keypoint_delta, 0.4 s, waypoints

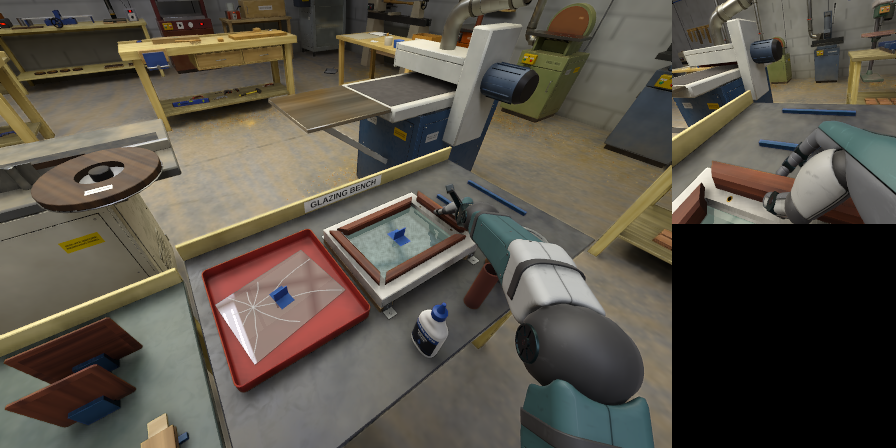R 332 536 641, -42 68 60, 85 5 53, 9, tips 15 30 124, 15 64 125, 7 44 65. Base. Head 59 43. Camera 622, 0 68 73, 100 0 0

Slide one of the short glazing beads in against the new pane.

R487502488505499504490499495t501514496i502486496m500501498 B500500500
